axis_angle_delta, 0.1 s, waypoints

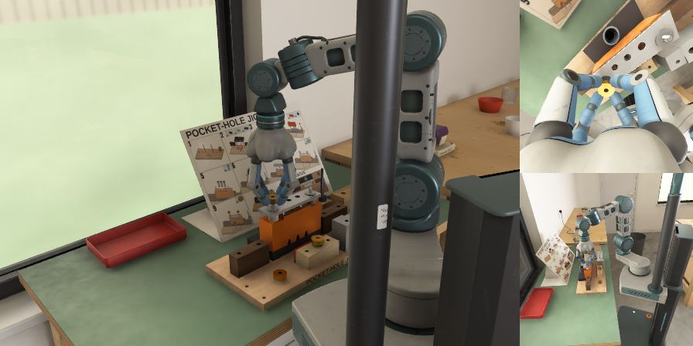R 397 137 154, 0 0 -100, -89 -45 0, 24, tips 0 -22 156, 22 0 157, 0 21 157, -22 0 157. Base. Camera -545 454 609, 89 -27 -37, -31 -95 -4

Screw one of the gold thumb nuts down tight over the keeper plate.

position: 0.0 0.0 -0.6; rotation: -0.06 0.08 -1.00 0.6; gripper: 1.0; thumb: 0.0 0.7 -0.3; index: -1.4 0.0 -0.6; middle: 0.0 -1.3 -0.6; ring: 1.4 0.0 -0.6
base: 0.0 0.0 0.0
